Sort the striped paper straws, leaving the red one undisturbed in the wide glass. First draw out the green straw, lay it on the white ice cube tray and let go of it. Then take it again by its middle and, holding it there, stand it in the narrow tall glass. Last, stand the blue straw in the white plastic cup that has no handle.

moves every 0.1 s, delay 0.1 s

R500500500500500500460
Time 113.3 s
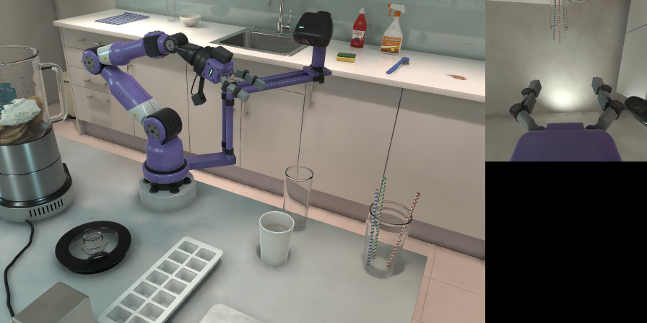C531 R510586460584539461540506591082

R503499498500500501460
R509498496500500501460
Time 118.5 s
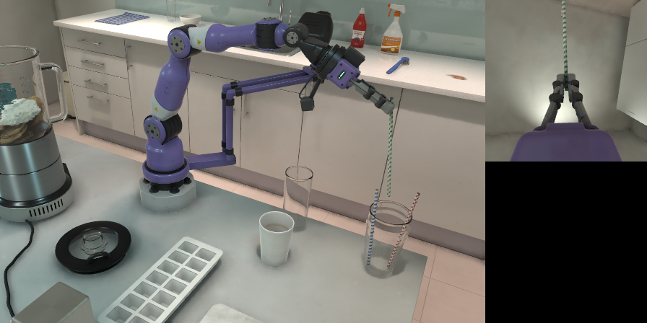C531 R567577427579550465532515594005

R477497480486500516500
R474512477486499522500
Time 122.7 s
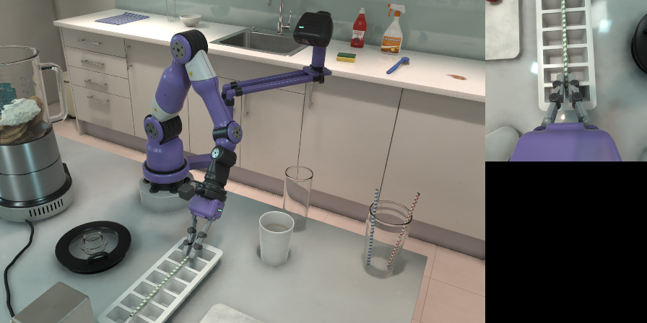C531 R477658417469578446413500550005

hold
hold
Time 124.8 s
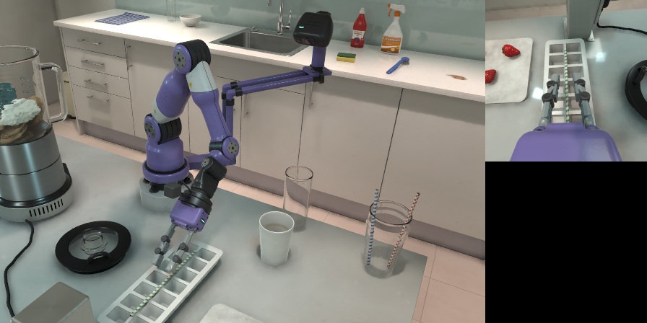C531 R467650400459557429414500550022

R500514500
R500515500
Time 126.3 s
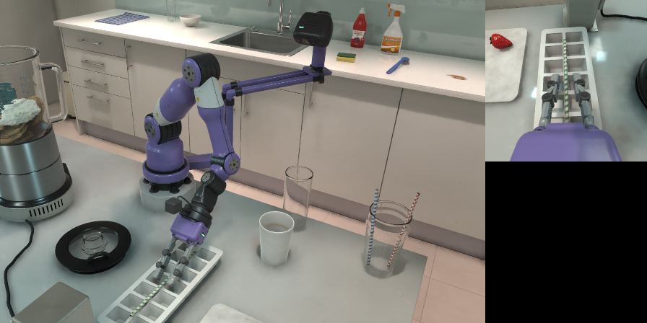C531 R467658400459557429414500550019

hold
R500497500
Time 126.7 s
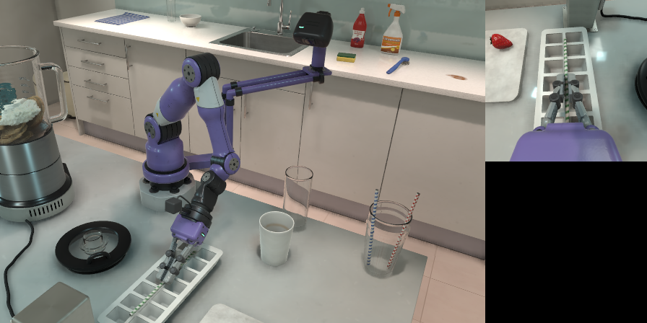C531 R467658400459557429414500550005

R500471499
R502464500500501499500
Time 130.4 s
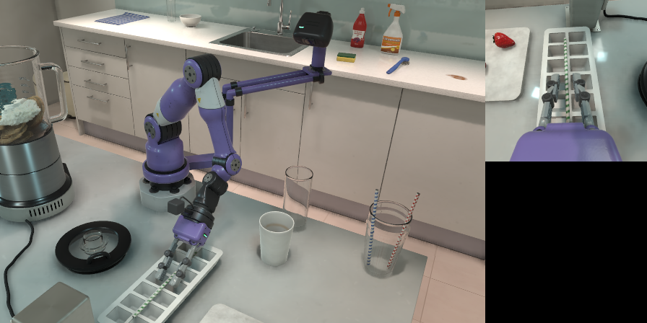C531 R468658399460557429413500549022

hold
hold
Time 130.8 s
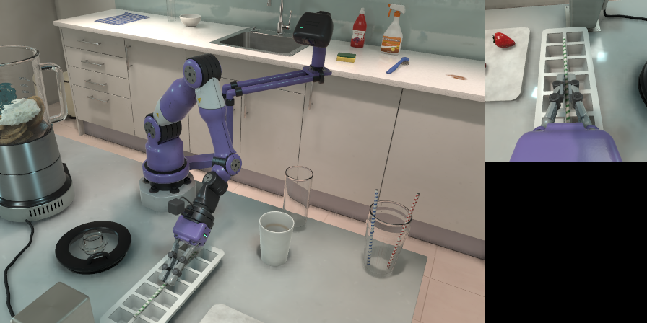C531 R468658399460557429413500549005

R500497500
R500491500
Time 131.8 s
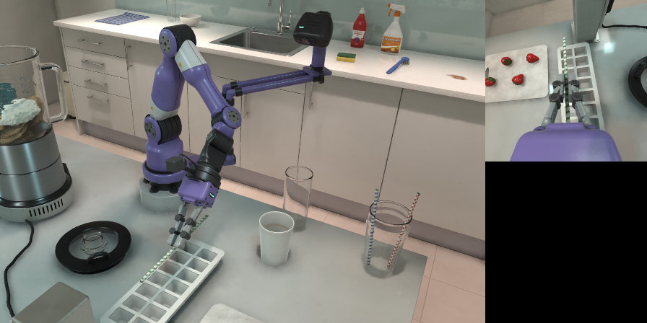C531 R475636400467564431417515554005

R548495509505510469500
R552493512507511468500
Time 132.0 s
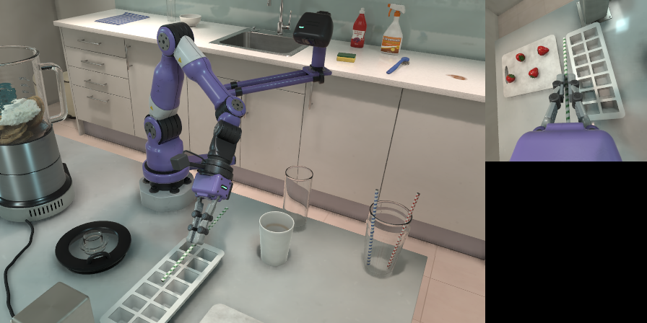C531 R484634401477572435427531561005

R554489516510511468500
R555484520512510468500
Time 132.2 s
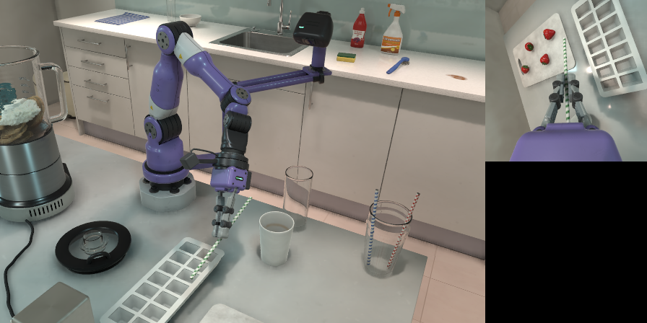C531 R496632404490580441442544569005

R554478525513510470500
R552473530515510473500
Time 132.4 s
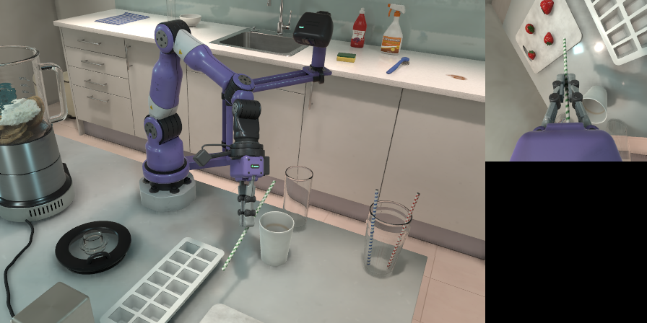C531 R508628409505585448458549577005

R547468534517509476500
R541464537518507479500
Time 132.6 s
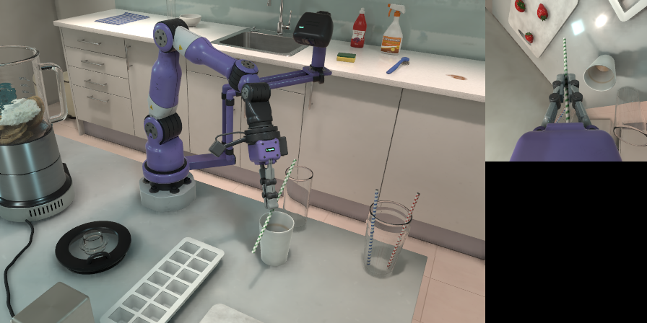C531 R519622416518588457474547584005

R534463539517507483500
R527466542517507486500
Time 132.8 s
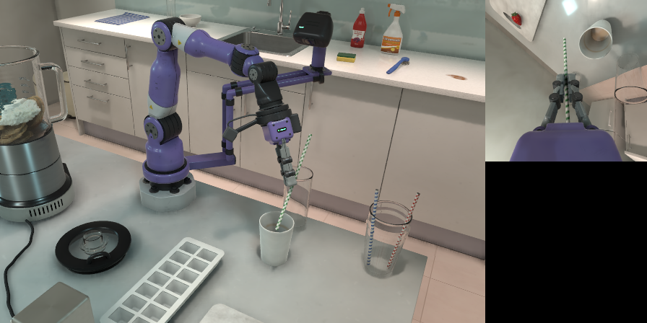C531 R527613424529590467485539591005

R521473544518507489500
R515481546518507492500
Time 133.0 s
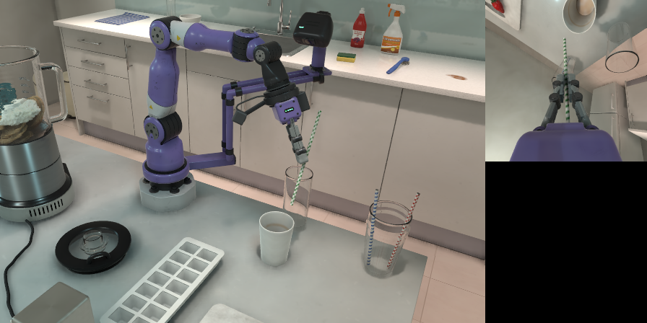C531 R533606433536590476494528596005

R511488544516506494500
R507494539515506496500
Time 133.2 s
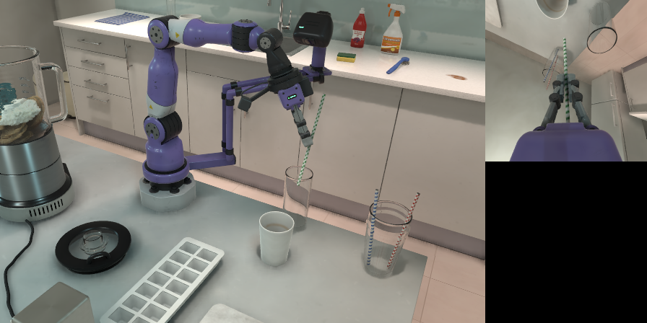C531 R536602443540590485500517599005

R504498532513505498500
R501499522509503500500
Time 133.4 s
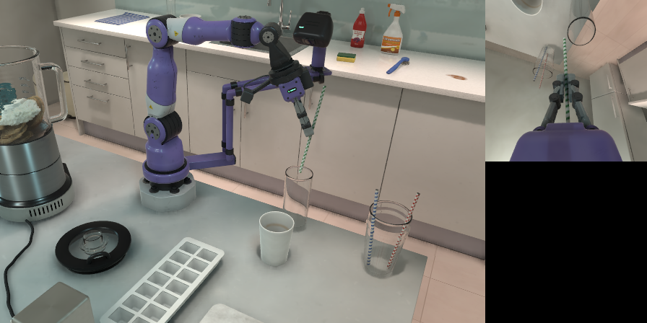C531 R537601451542590492505507600005

R500500513505501500500
hold
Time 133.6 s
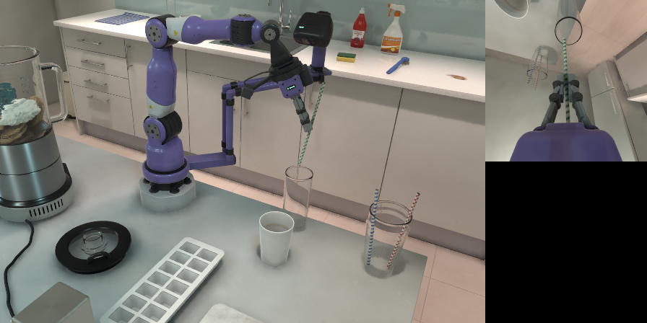C531 R537601455542591496507502600005

R501501501501500500500
hold
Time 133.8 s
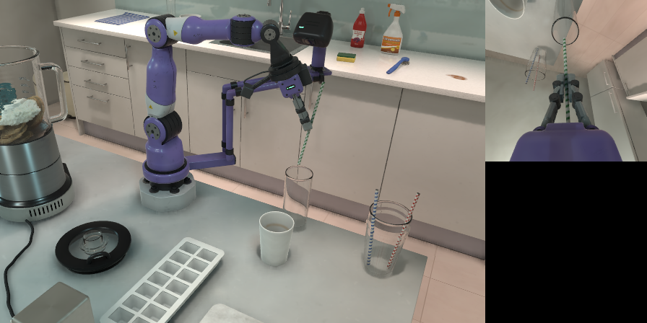C531 R537601456542591497507500600005

R500500500
R500502500
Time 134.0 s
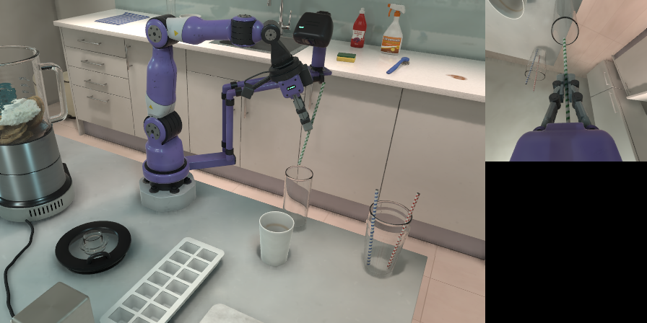C531 R538601456542591497507500600005

R500507500
R501514501
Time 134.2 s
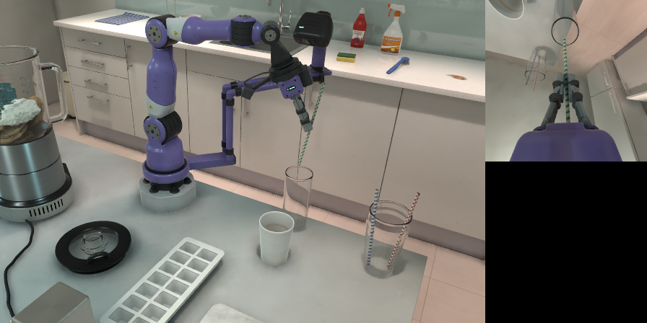C531 R538602456542591497507500600005

R502522501501500500500
R502530500
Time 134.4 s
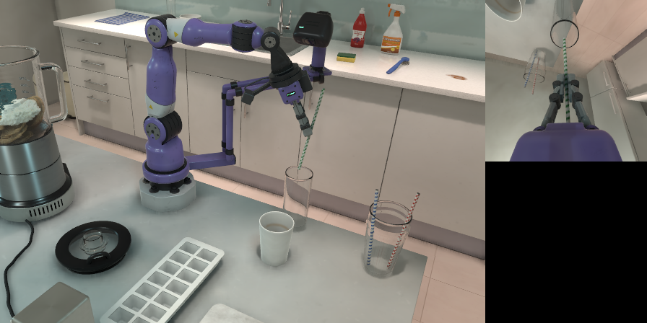C531 R538606456542591497507500600005

R501537500
R500540500
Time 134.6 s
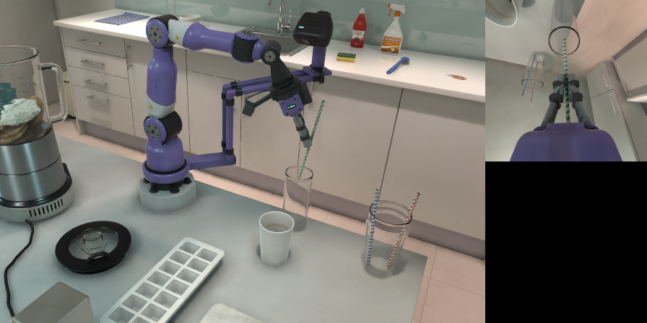C531 R538613456542591498507499600005

R499539500
R499536500
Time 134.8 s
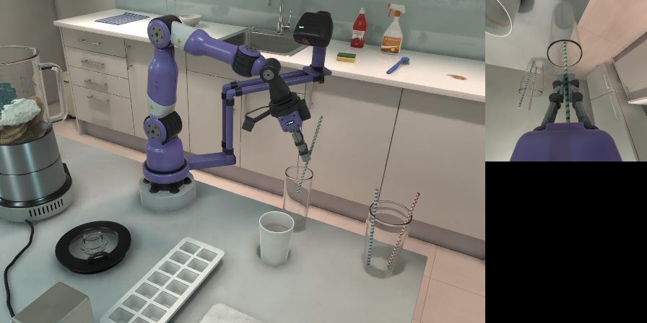C531 R538622456542591498507499600005

R499531500
R499524500
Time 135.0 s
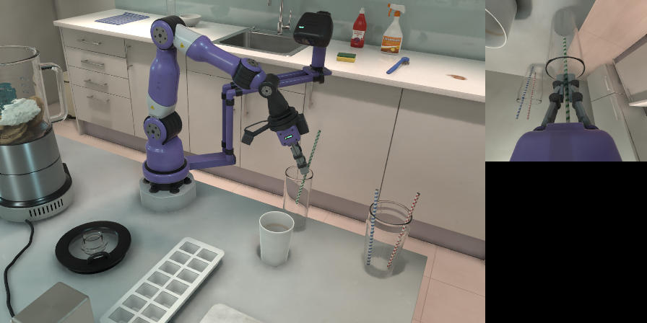C531 R538630456542591498507499600005

R499517500
R499511500
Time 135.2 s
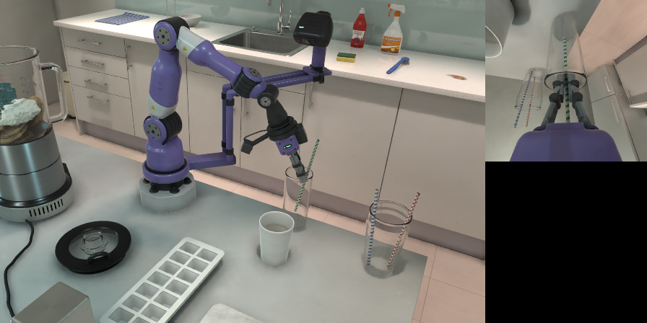C531 R538635456542591498507499600005

R500506500
R500503500
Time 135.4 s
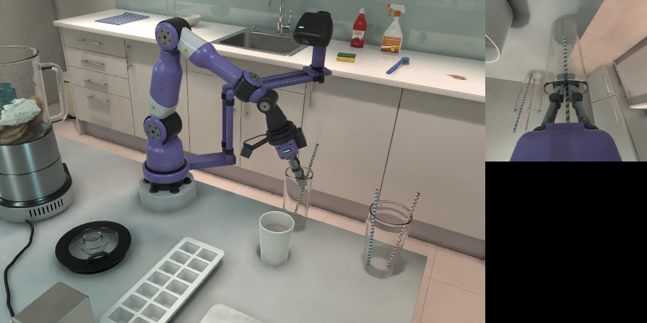C531 R538637456542591498507499600005

hold
hold
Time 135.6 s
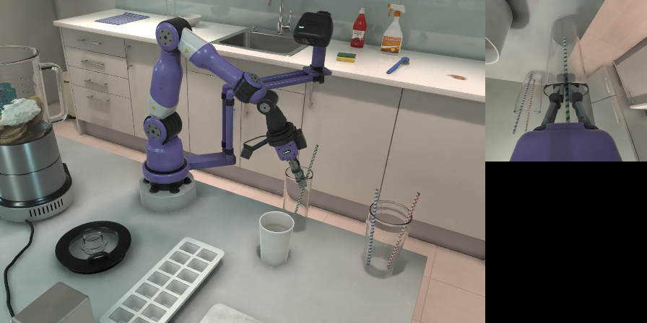C531 R538638456542591498507499600005

hold
R500500500499500500510
R500500500499500500507
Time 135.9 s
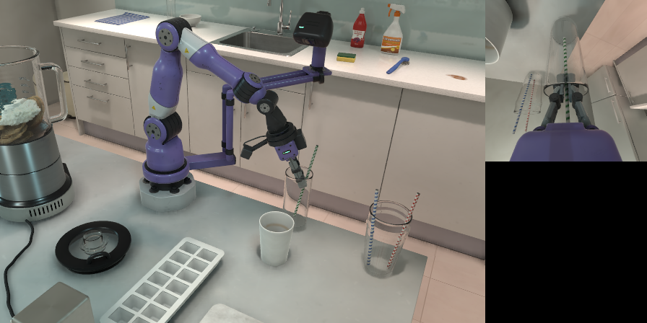C531 R538638456542591498507499600005

hold
hold
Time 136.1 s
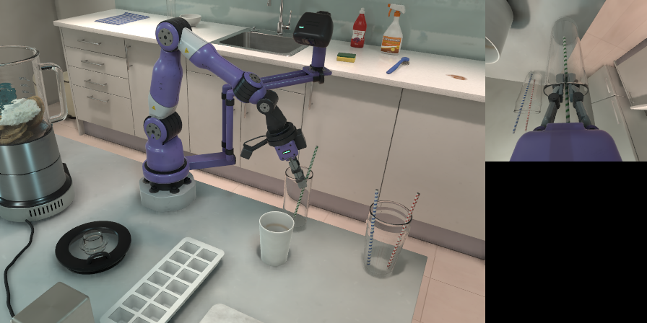C531 R538638456542591497507500600013

hold
hold
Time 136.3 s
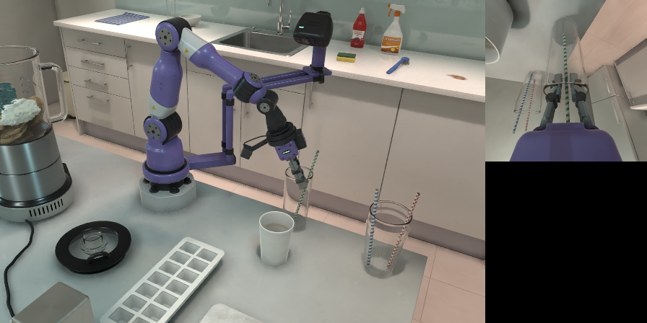C531 R538638456542591497507500600013

R500498500
R499494500501500500500
R497487500
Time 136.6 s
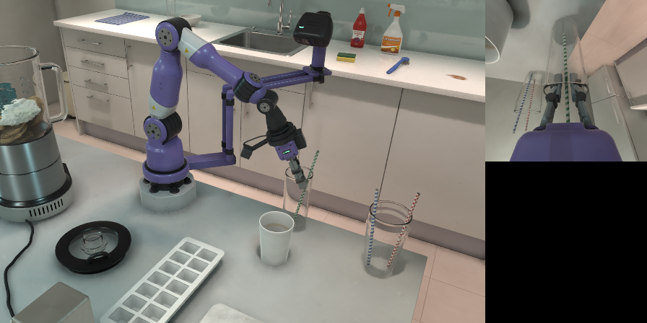C531 R538637456542591497507500600013

R496480500
R496471501
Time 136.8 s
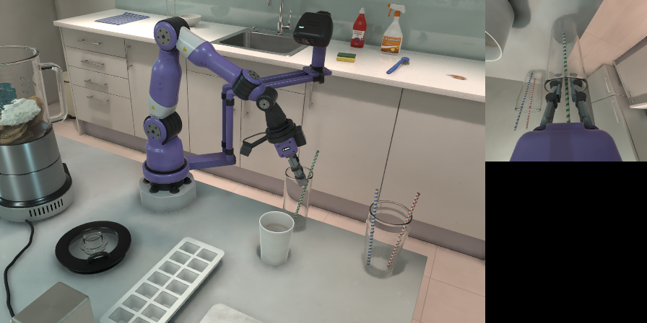C531 R537634456542591498507499600013

R496462501501500500500
R497457499501500499500
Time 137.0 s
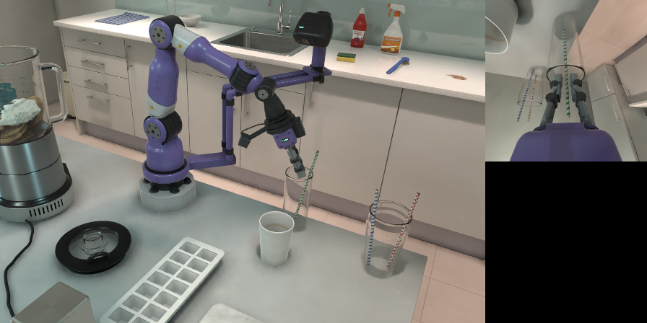C531 R536628456542591498507499600013

R499457496500501498500
R507462490500503495500
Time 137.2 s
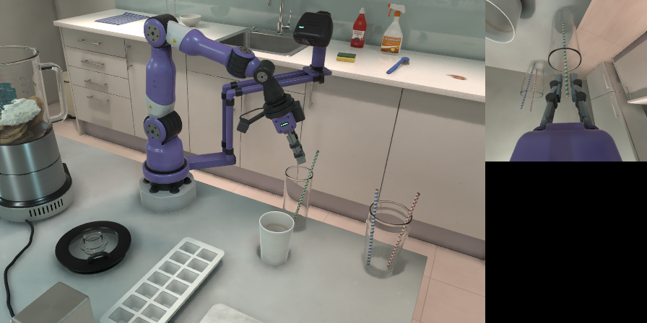C531 R536619456543590498507499600013

R517470483500506491500
R527482475500508487500
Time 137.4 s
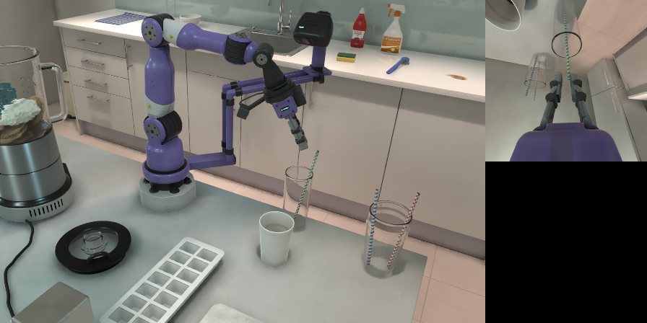C531 R537610454546589497509499600013

R534494467501510484500
R536505460500511482500
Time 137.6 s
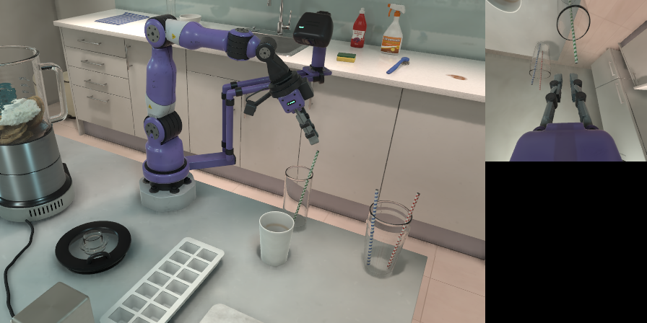C531 R542605449553584494514498599013

R533514457499512481500
R525518458497512483500
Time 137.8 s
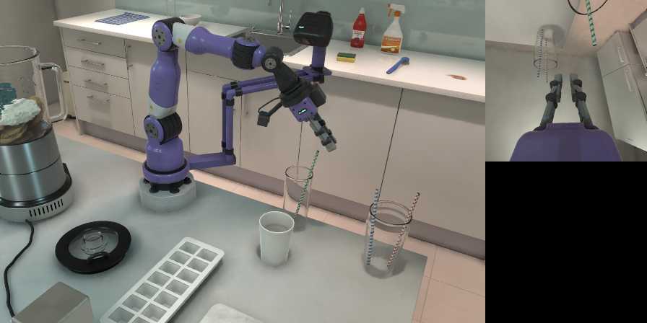C531 R550606440563577490522495597013

R517520462496511486500
R510518470496509489500
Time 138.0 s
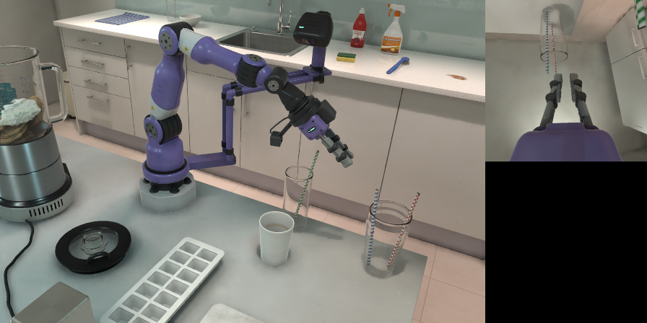C531 R556610431571568483530493595013

R504513479497507493500
R501508489498504496500
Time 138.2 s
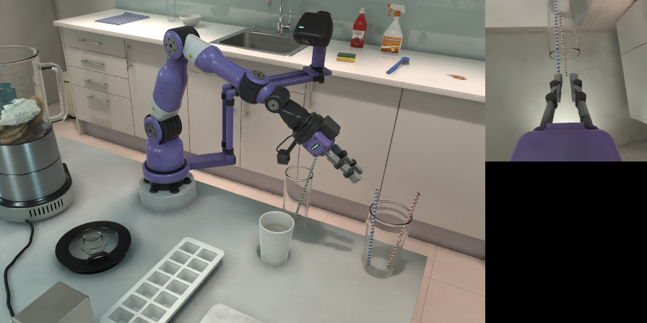C531 R558614424575561476535493593013

R500504495
hold
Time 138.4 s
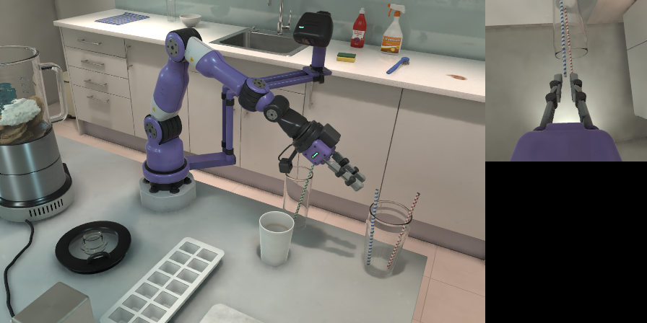C531 R558616421576559473538493592013

hold
hold
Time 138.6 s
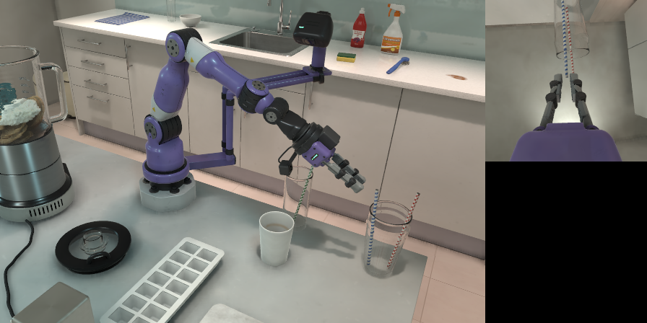C531 R558616421576558472538493592013

R503501500500500500515
R505503499
R508506497
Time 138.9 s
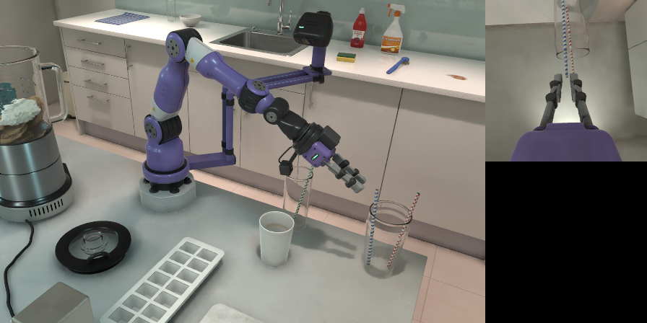C531 R559616421576558472538493592013

R511508496
R513510496
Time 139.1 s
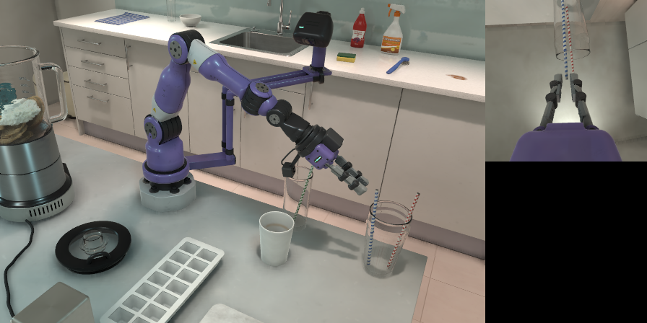C531 R560618420576558472538493592016

R512509496
R509507497
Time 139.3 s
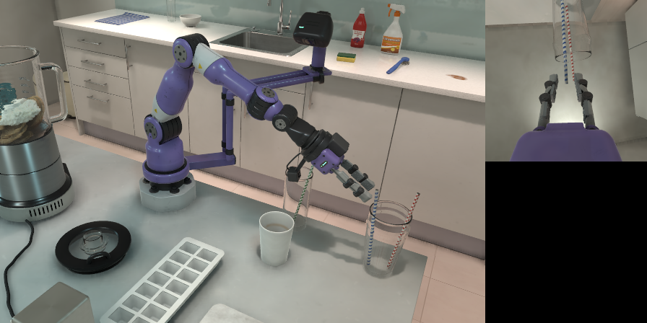C531 R563620419576558473538493592028

R506505498
R503502499499500499500
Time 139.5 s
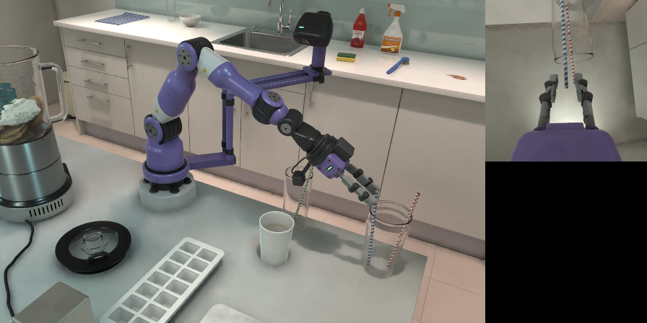C531 R566622418576559472538493592028

hold
R500500500500500500500
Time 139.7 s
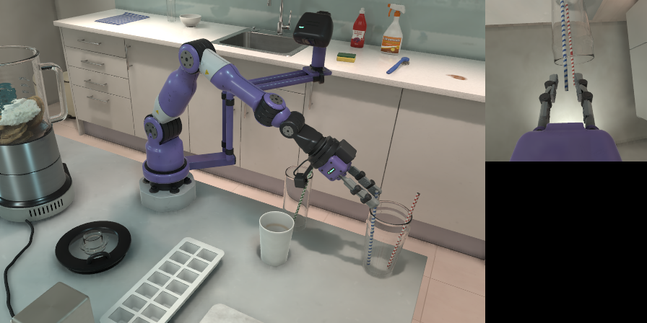C531 R566622418577558472538494592028

hold
hold
R500500500500500500472
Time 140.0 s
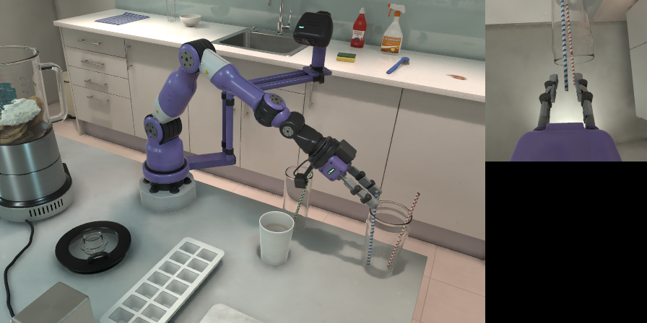C531 R566622418577558472538494592028

hold
hold
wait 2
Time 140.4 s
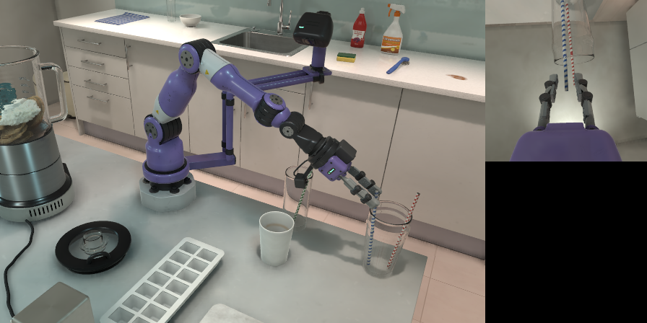C531 R566622418577558472538494592028

hold
hold
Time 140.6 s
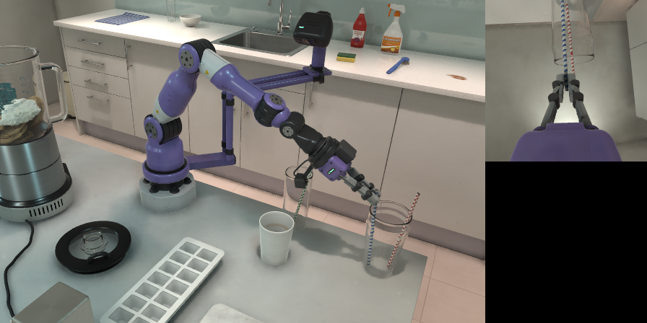C531 R566622418577558472538494592005

hold
R500499500
R501493500
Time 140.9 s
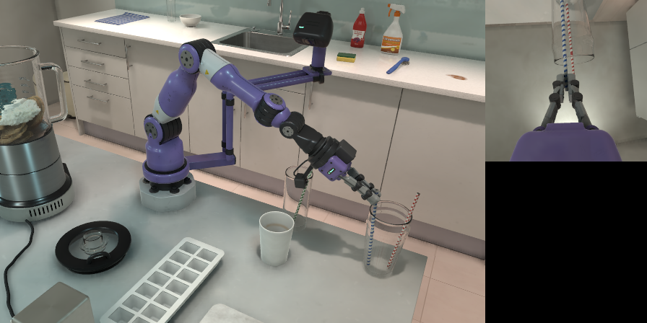C531 R566622418577558472538494592005

R502484500
R502472500
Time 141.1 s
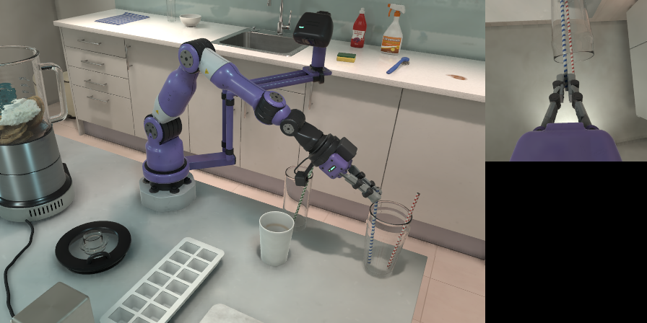C531 R567620418577558472538494592005

R502461501499500498500
R499452503498500496500
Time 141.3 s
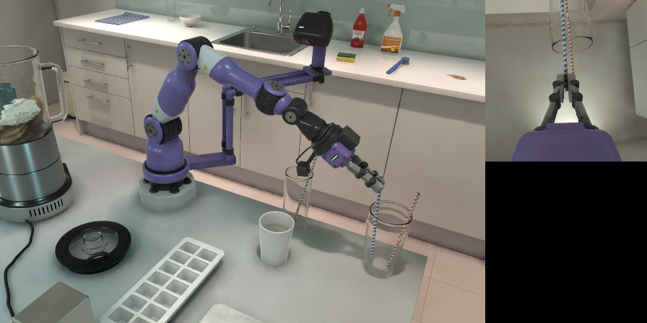C531 R567613418577558472538494592005

R495445505497500495500
R489446505496501495500
